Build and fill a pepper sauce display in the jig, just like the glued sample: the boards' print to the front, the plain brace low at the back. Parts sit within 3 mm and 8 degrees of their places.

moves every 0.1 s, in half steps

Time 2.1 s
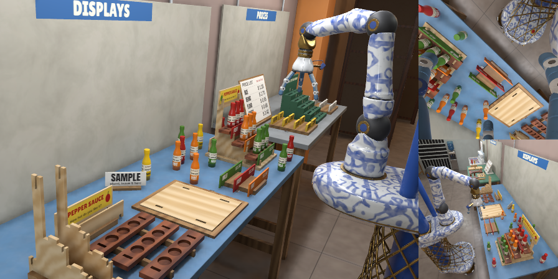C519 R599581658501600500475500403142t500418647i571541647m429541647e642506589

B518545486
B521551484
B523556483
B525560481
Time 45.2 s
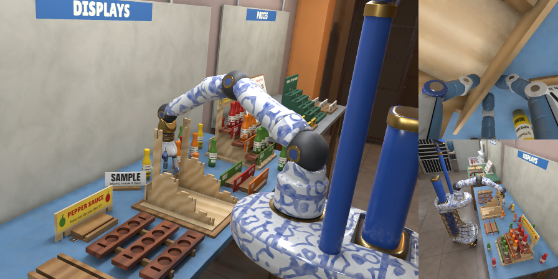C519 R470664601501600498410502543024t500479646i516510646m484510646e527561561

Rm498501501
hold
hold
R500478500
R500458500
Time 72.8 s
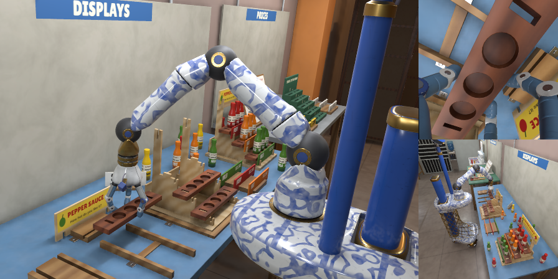C519 R451654520500600501411499545059t500451647i524520645m476520645e513538525

R567424541i492493496m508494497
R575436550t500511499i498495499m501496499e578444522
R577444557t500508499i502497500m498497500
R578452563t500507500i504497501m496498501
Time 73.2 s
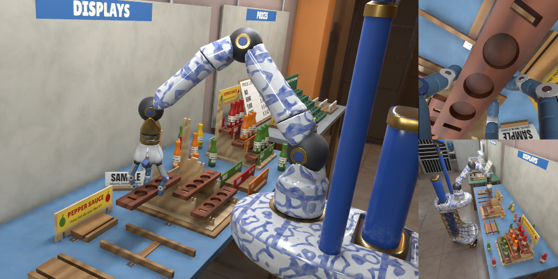C519 R466640530499600501411499545056t500451647i521521644m479521644e529525528

R575456566i504497501m495497501
R573464575t500506500i503496501m497496501
R570468582i501495500m499495500
R563474587t500507499i498495499m502495499
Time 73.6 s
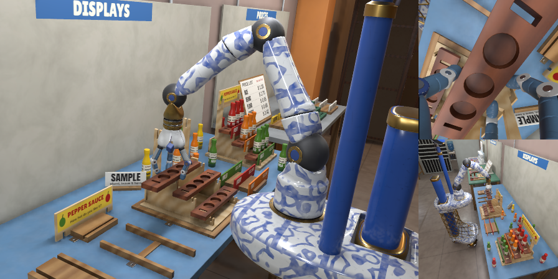C519 R481632545500600500411500545059t500451647i523521645m476521645e543518530

R555480591
R544486598t500508499
R535490603m502496499
R518498605
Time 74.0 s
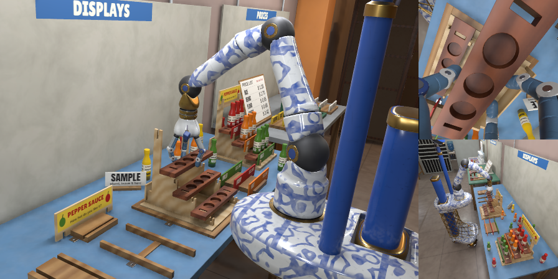C519 R491629565500600500411500545058t500451647i523521645m477521645e549518535

R501504604e498536560
R482520596e485548563
R471532580e472552557
R470540550
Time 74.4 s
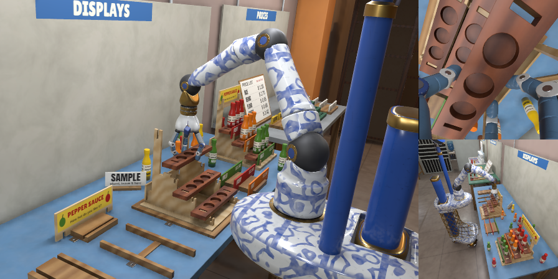C519 R488632585501600499411501545058t500451647i523521645m477521645e547527548

R477536525
R487522507
hold
hold
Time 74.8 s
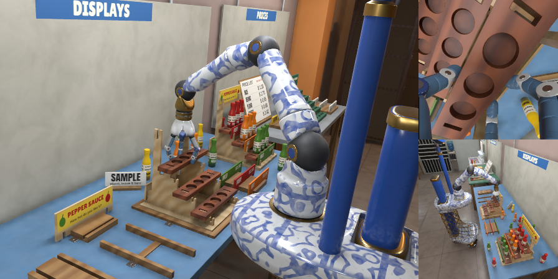C519 R485638588501600500411501545058t500451647i523521645m477521645e543532551

hold
R492502504
R485506509500500503500
R488510508
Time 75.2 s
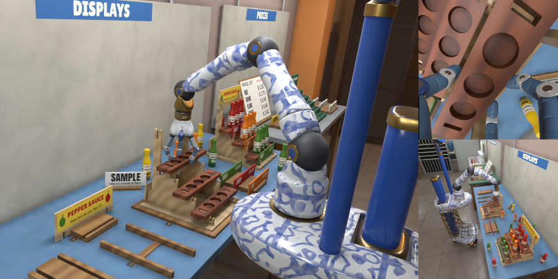C519 R484638589500600500411500545058t500451647i523521645m477521645e543533552

R495512503
R500512500
R500512500
R500512500
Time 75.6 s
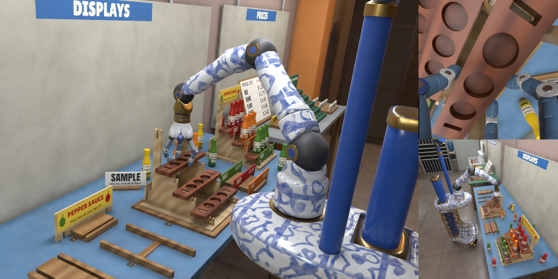C519 R483641589499600500411499545058t500451647i523521645m477521645e542534553

R498512499
R500516497
R500520500
R500514500
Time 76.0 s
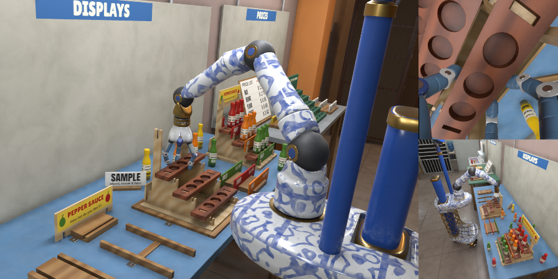C519 R483644589499600500411499545058t500451647i523521645m477521644e541536553

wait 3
Rt500504500i499498500m501498500
R500502500t500501500i499500500m500500501
Rt500499500i501500500m499500500
Rt500498500i502501500m498501500
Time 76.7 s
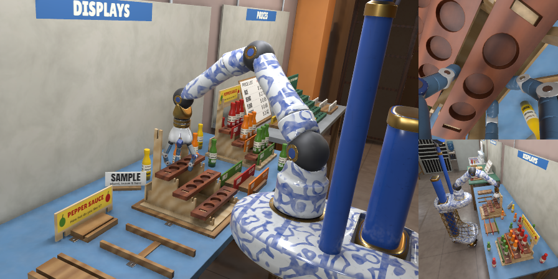C519 R483645589499600500411499545060t500449647i523522645m477522645e541536554

Rt500498500i503501500m497501500
Rt500497500i504501500m497501500
Rt500492500i514504501m486504501
Rt500491500i520506502m481506502
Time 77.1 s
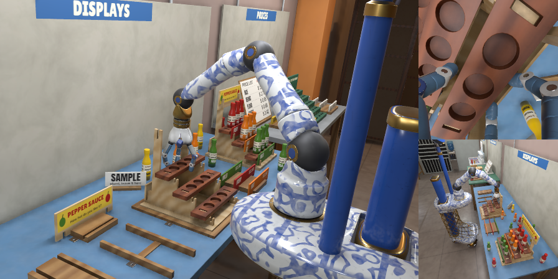C519 R483645589499600500411499545074t500444647i531524645m469524645e540536554

Rt500495500i518505502m482505502
Rt500500499i511502501m489502501
Rt500503500i505500500
Rt500504500m498500500
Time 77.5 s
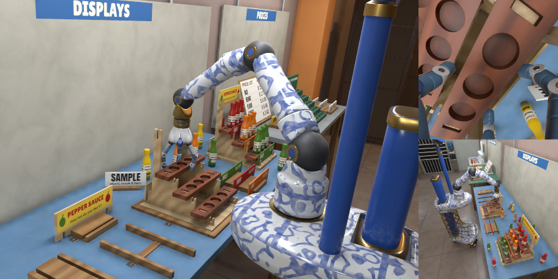C519 R483645589499600500411499545093t500442647i546527647m455527647e541536554

Rt500504500
Ri501500500m499500500
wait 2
R500478500
R499456502t500502500i498499500m502499500
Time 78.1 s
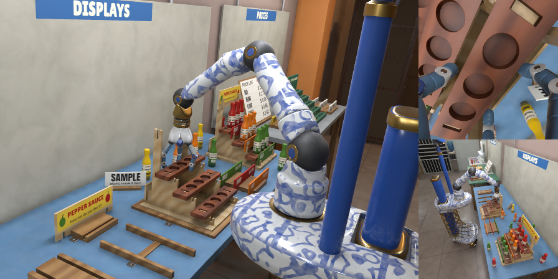C519 R483644589499600500411499545092t500446647i546527647m454527647e541535553

R492438504t500508500i493496500m507496500
R479432506t500512500i490494500m510494500
R454428512502500501500t500512500i490494500m510494500
R431432516502500504500t500512500i490494500m510494500
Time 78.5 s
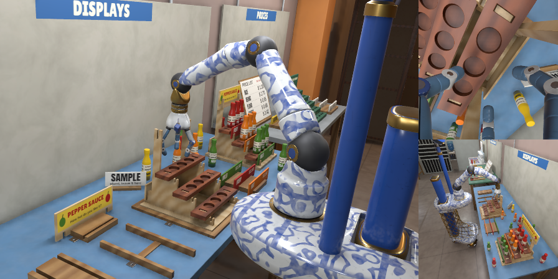C519 R478630591499600501411499546071t500456647i538522647m462522647e541532550

R412446514502500504500t500512500i489494500m511494500
R403460509502500504500t500512500i489494500m511493500
R396476498503500505500t500512500i489494500m511493500
R395488490503500505500t500503499i496497499m505497499
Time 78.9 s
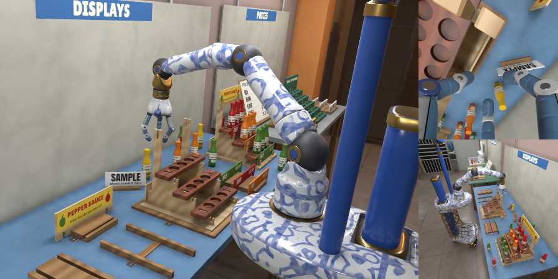C519 R459621593496600502411496546043t500471647i526515647m474515647e530541550

R398502474503500505500t500512496i485491494m516491494
R403514458503500505500t500504500i496498500m503498500
R411524441503500505500t500507498i492495497m509495497
R422532431503500505500t500513495i484491492m517491491
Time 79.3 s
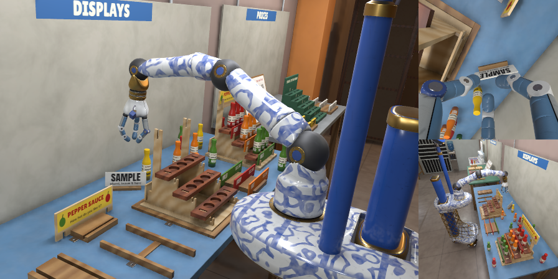C519 R439623585493600504411492546025t500479645i517510645m483510645e515552546

R434536423503500505500t500498501i503501501m497502501
R443538418i507504504
R450540413502500504500e475510470
R454542411
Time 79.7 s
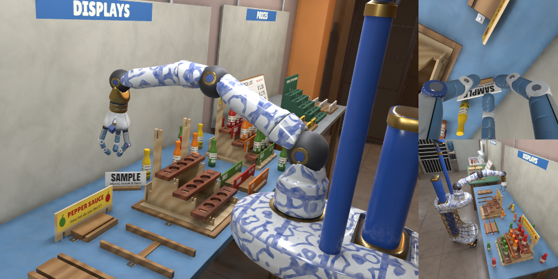C519 R426631568491599506412490545027t500478646i518510646m482510646e508556538

R459542410502500504500m498501501
R462542410
R466544408
R468544412500498503500
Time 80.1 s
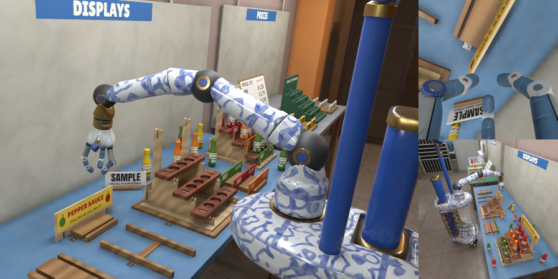C519 R418640549490599507412488545030t500477646i520511647m480512646e503558530

R473544419
R477540433500500503500
R487534456
R493526477
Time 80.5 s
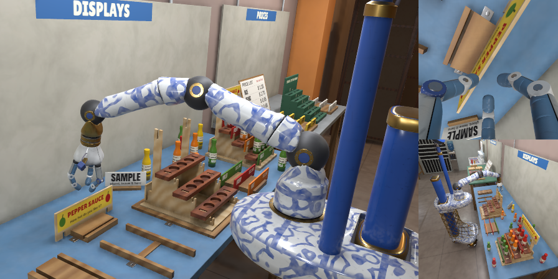C519 R413648535488599507412486545030t500477646i520511647m480512646e498562523

R498514490
hold
hold
hold
R502522501
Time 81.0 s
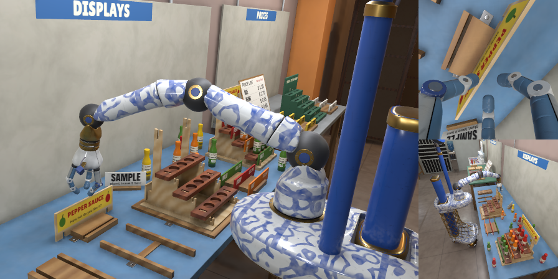C519 R413650534488599507412486545030t500477646i520511647m480512646e498563523

R502544501
R502552501
R501544498
R501528498
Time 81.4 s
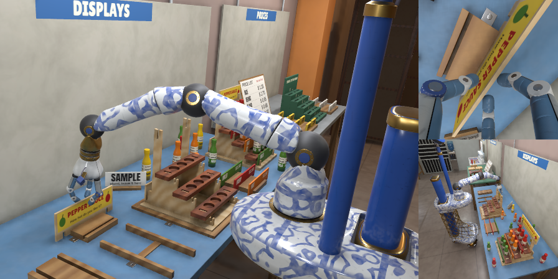C519 R413660534488599507412486545030t500477646i520511647m480512646e496567523

hold
hold
Rt500502500i498499500m502499500
Rt500504500i496498500m504497500
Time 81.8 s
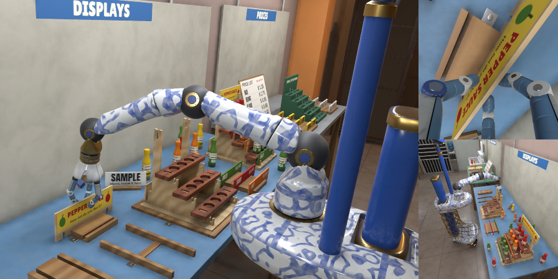C519 R413661534488599507412486545028t500478646i519511647m481511647e496568523

Rt500504500
Rt500504500i496498500m504497500
Rt500504500i496498500m504498500
Rt500504500i496498500m504498500
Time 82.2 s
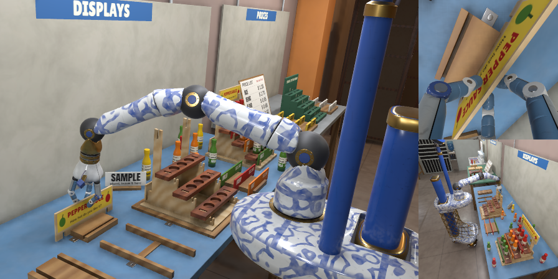C519 R413661534488599507412486545018t500483646i515508647m486508647e496568523

Rt500504500i495497500m505498500
Rt500504500i495497500m505498500
Rt500504500i495497500m505497500
Rt500500501i495497500m505497500
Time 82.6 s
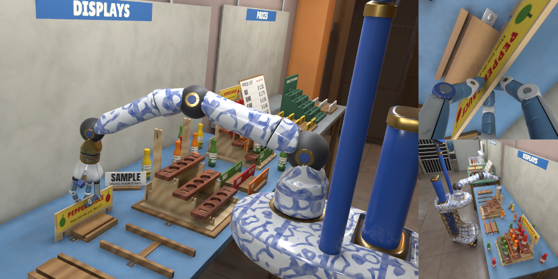C519 R413661534488599507412486545008t500486647i510506647m490506647e496568523

Rt500499500i495497500m505496500
Ri494496499m505496499
Rt500512495i487492492m512492492
Rt500522488i477486480m523486480
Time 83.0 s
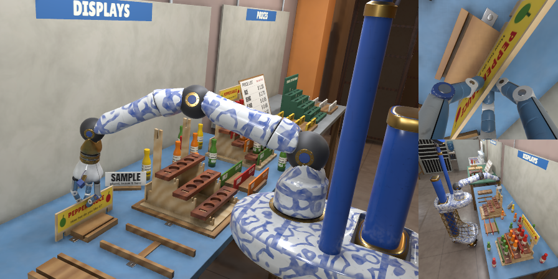C519 R413661534488599507412486545003t500486647i506504647m494504647e496568523

Rt500529482i469482470m531482470
hold
hold
R500478500
R500456503t500527483
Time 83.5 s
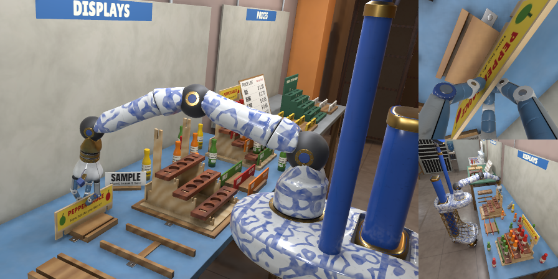C519 R413658534488599507412486545000t500488646i505504646m495504646e496567523

R507434511
R515420523
R526410534
R532406544
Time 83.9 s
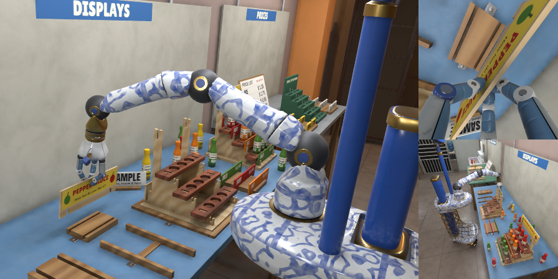C519 R417642539487599507412486545000t500488646i505504646m495504646e501557525

R535406549e540446530
R537406550500500497500
R539406550498500496500
R539408550
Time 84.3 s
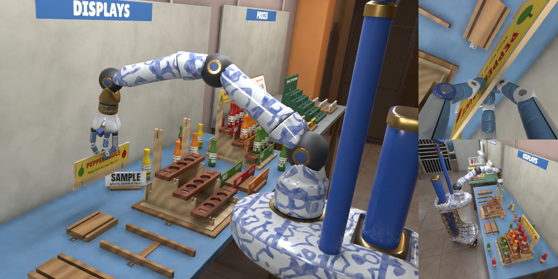C519 R425623549488599506412487545000t500488646i505504646m495504646e510546530

R541406548498500496500
R542406547498500496500
R543408545498500496500
R548410546498500496500
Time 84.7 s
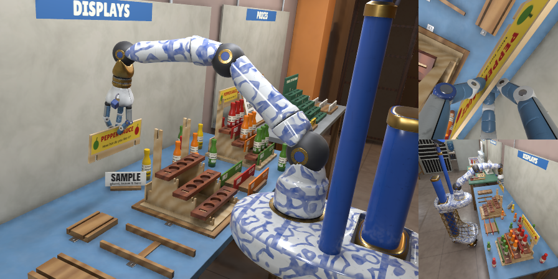C519 R433604559490599505411489545000t500488646i505504646m495504646e517538533

R555418550497500495500
R562424553498500493500
R572436558498500493500
R576448562
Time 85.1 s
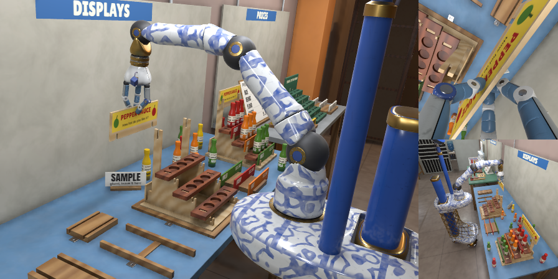C519 R447589570494600504411493545000t500488646i505504646m495504646e524533536

R580458567498500496500
R582464567498500496500
R584472568498500496500
R582478567498500496500
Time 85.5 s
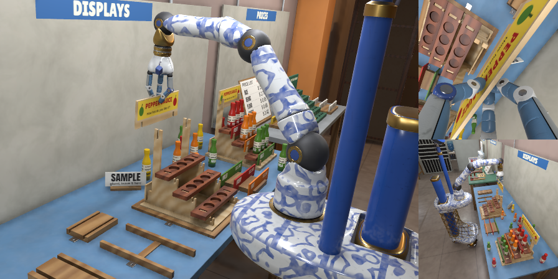C519 R464582584496600503411495545000t500488646i505504646m495504646e535528539

R572486561e538494523
R558494549
R539502531500500497500
R521508515
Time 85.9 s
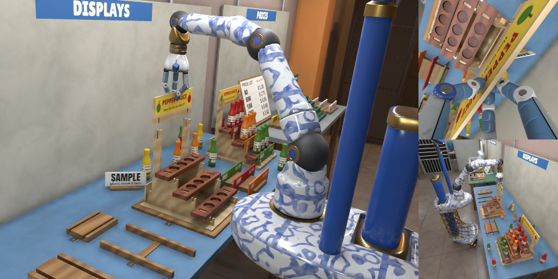C519 R475581593497600502411496545000t500488646i505504646m495504646e541526543

R506508505
hold
hold
hold
R499512502
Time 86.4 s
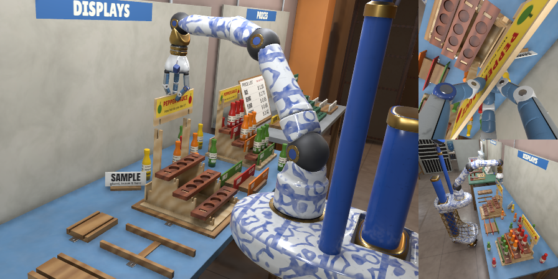C519 R475582594497600502411497545000t500488646i505504646m495504646e542526543

R499522502
R499526502
R500522500
R500522500
